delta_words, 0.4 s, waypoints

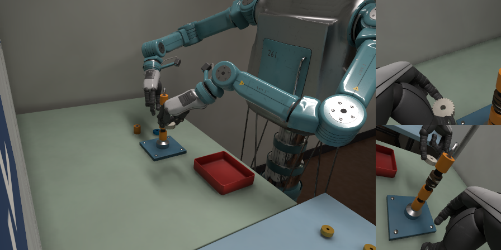R -89 408 973, 15 98 -11, -22 -7 -97, 21, tips 15 22 124, 15 73 126, 6 43 74. L -31 372 789, -26 87 43, 86 0 51, 18, tips 15 -24 124, 15 -68 125, 7 -44 63. Base. Camera 514, 3 43 90, 100 -6 0

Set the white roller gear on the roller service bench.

R left 2 up 28 near 10 tipnear 3 cw 15 tipright 6 open 1t500499500i500500500m501501499 L right 4 down 92 near 16 tipaway 0 close 15t501489497i502512497m500500500 B500500500
